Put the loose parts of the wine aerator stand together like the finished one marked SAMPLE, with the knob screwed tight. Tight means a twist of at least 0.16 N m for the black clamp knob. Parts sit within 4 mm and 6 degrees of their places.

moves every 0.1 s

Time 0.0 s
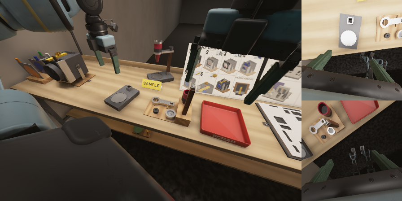C543 R535533295500600501577501436110e582505239 L455551357500600500577500436110e391509316 E539544

hold
R500497500 L500497500
R500491500e499499503 L500491500e500489498
R499482499e498495504 L500483499e500478496
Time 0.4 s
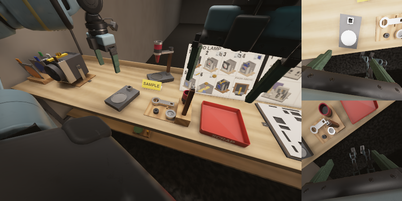C543 R535532296500600501577501437110e582507240 L455550357500600500577500436110e391510316 E539544

R500476499501500499500e497488503 L500476499501500500500e500473495
R500474499e495484502 L499473500e501473495
R499477500e495484501 L499476500500500499500e501475496
R500481500e497484500 L500480500e500477497
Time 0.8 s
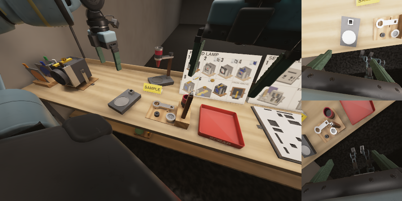C543 R536531297500600501577501436110e582510243 L457549359501600501577500436110e393507316 E539544

R500480500e497482499 L500481500e501476498
R500479500e497481498 L500480500e501474497
R500481500e497482498 L500480500e501474497
R500482500e497483498 L500481500e502474498
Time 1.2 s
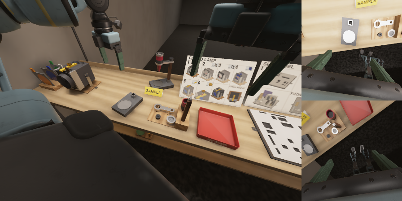C543 R539532300500600502577501437110e583511245 L459550362501600501577500436110e396505317 E539544

R501487501e498486498 L500486501500500501500e502475499
R501495502499500501500e499493499 L501495501e502483500
R501501501e500500501 L501501501
L500503500499500500500
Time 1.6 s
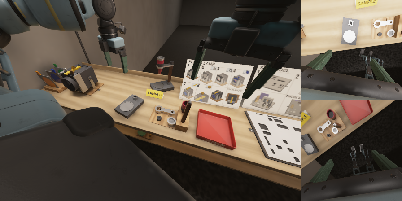C543 R541537303499600500577501437110e584515247 L461555365500600500577500436110e398505319 E539544

hold
hold
R500499500
B501500503
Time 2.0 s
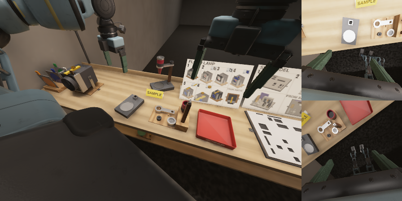C543 R541536303500600501577501437110e584515247 L461554365500600500577500436110e399505319 E539544

B502501511
B504502523
B506503535
B508504545
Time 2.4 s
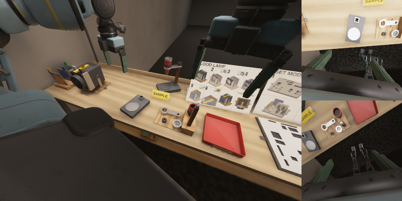C543 R541536303500600501577501437110e585515245 L461554365500600500577500436110e400505321 E539544

B509504553
B511505561
B512506568
B513506573
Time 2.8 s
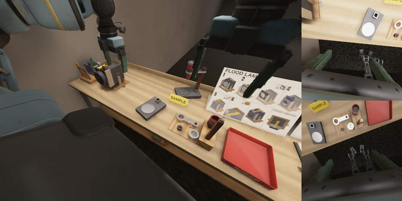C543 R541536303500600501577501437110e585514244 L461554365500600500577500436110e401505321 E539544

B513506575
B513506577
B513507576
B513507575
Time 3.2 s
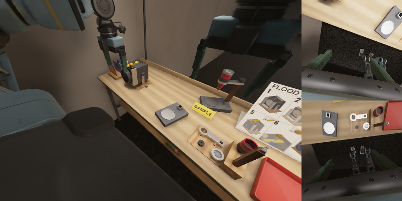C543 R541536303500600501577501437110e585515244 L461554365501600500577500436110e401505321 E539544

B512506571
B511505565
B510505558
B509504549
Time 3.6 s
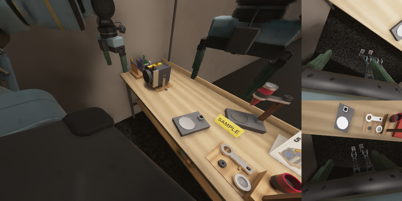C543 R541536303500600501577501437110e585514245 L461554365501600500577499436110e400505321 E539544

B507503540
B505502529
B503501518
B502501507
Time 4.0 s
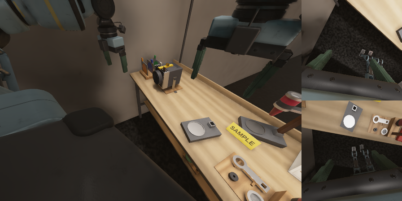C543 R541536303500600501577501437110e584514247 L461554365501600500577499436110e399505319 E539544

hold
hold
hold
hold
E498500
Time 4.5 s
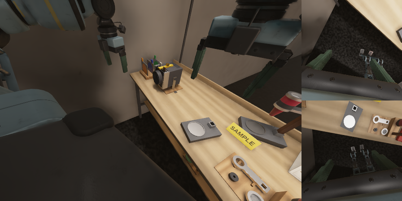C543 R541536303500600501577501437110e584514247 L461554365500600500577500436110e399505319 E539544

E484501
E457503
E423506
E392508
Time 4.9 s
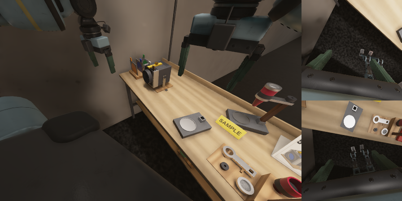C544 R530536308499600501586501449110e581514260 L441554357500600500586500448110e386505303 E531544

E370510
E359511
E362511
E378509
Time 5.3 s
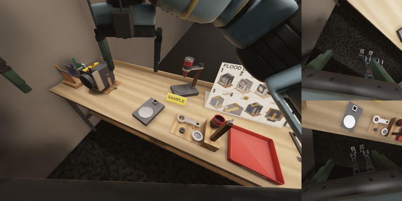C546 R482535312499600500600501505110e551513299 L381553304500600500600500504110e365504229 E497547

E405507
E440505
hold
hold
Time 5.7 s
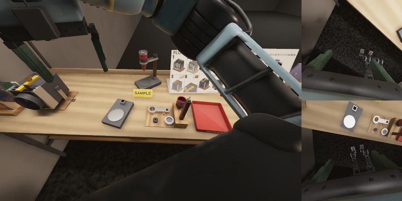C548 R456534302499600500593501537110e525513313 L363552262500600500593500537110e373504185 E478548

hold
hold
hold
hold
R514506504500502500500e518497508
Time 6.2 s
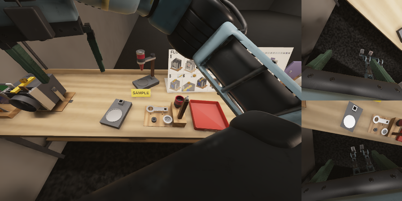C548 R455535301499600500592501538110e525513313 L363552260500600500593500538110e373504183 E477548

R529513508500504500500e536494515
R540517511500506500500e548491516
R546519512500506500500e556486512
R548520512500507500500e558491510
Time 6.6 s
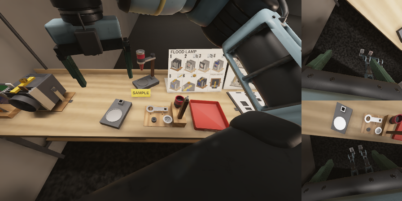C548 R474542306499600501595501530110e544509319 L363552260500600500593500538110e373504183 E478549

R548520512499507500500e552504510
R547521513499507499500e548512509
R547522513500507499500e549514506
R547520513500506500500e549514502
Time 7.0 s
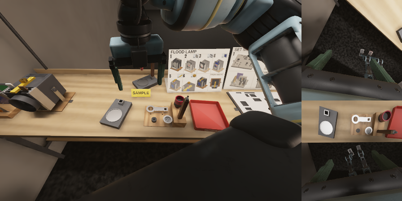C548 R495552312499600500598501519110e567512322 L363552260500600500593500538110e373503183 E478548

R548521513500506499500e550518500
R548521512500507499500e549518496
R547520512500507500500e548518492
R547521512499507499500e548517488
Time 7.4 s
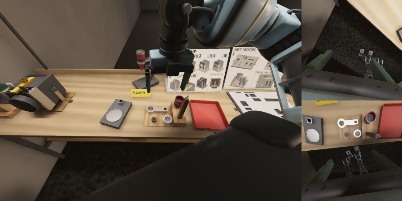C548 R516561317499600500600501509110e590520321 L363552260500600500593500538110e373504183 E478548

R547521513500507499500
R547520513500507499500
R546519512500506500500
R538517509500505500500
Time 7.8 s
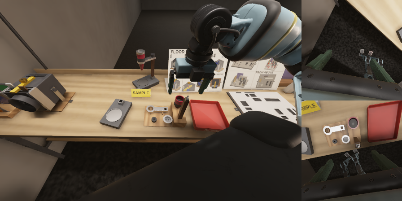C548 R536570323499600500600501499110e610528312 L363552260500600500593500538110e373503183 E478548

R528512507500504499500
R516507504
R508503502500501499500
R503501501500501500500
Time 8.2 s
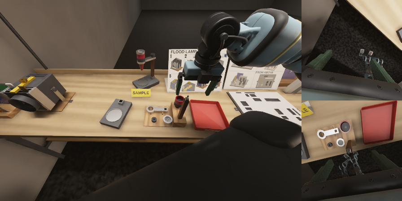C548 R542572324500600500600500496110e617532308 L363552260500600500593500538110e373503183 E478548

hold
hold
hold
R495508504500500500467
R492517507500500500460
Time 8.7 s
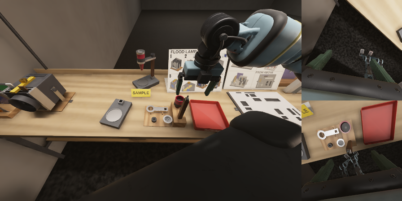C548 R542574325500600500600500496100e616532308 L363552260500600500593500538110e373503183 E478548

R494522505500500500466e497503503
R498524502500500500471
R500525500
R500525500500500500493
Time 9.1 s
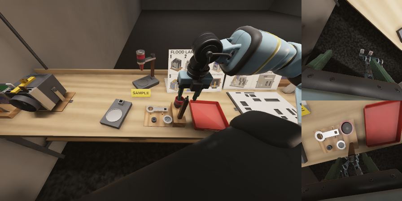C548 R540585327500600500600500496057e615536309 L363552260500600500593500538110e373504183 E478548

R500522500
R500519500
R500510500
R500503500
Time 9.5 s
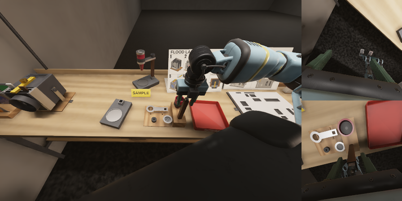C548 R540592327500600500600500496050e616538309 L363552260500600500593500538110e373504183 E478548

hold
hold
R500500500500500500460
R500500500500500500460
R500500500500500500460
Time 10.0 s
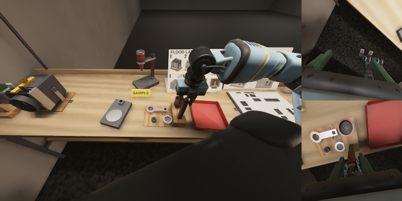C548 R540593327500600500600500496033e616538309 L363552260500600500593500538110e373504183 E478548

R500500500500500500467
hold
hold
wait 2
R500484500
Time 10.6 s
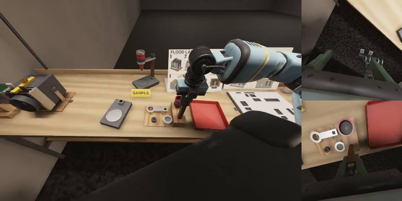C548 R540593327500600500600500496019e616538309 L363552260500600500593500538110e373504183 E478548

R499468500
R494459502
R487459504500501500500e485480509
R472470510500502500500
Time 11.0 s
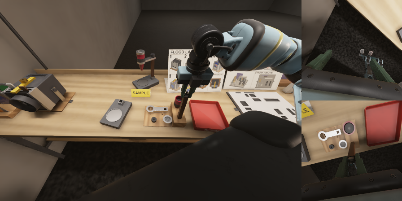C548 R537576327500600500600500495021e612532311 L363552260500600500593500538110e373504183 E478548

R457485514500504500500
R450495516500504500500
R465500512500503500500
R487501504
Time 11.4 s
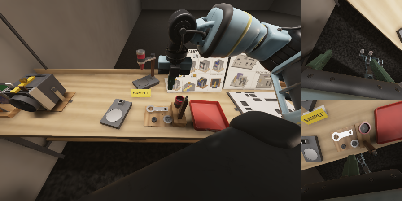C548 R520572333500600499600500490000e596528320 L363552260500600500593500538110e374503183 E478548

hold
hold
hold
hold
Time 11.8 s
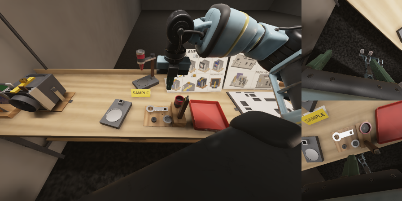C548 R519572333500600500599500490000e595528320 L363552260500600500593500538110e373503183 E477548

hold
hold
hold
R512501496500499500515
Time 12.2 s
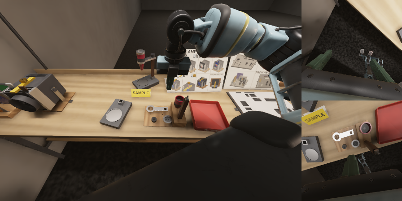C548 R519572333500600500599500490000e595528320 L363552260500600500593500538110e373503183 E478548

R525502492500498500538
R535502489500497500500
R538502488500497500534
R531502490500497499500
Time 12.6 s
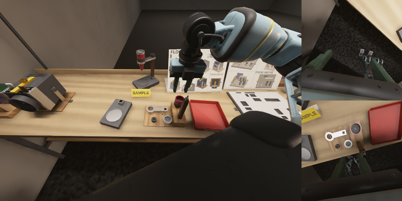C548 R533573329499600500600501494042e608531314 L363552260500600500593500538110e373504183 E478548

R521502493500498499508
R513501496
R507500498
R503500499
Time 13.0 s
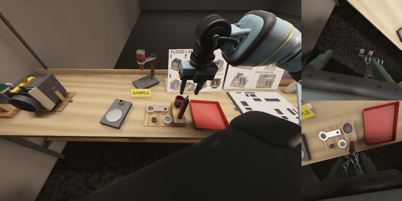C548 R540574327500600500600500495050e614532310 L363552260500600500593500538110e373503183 E478548

hold
hold
R500510500500499500523
R500520500500499500519
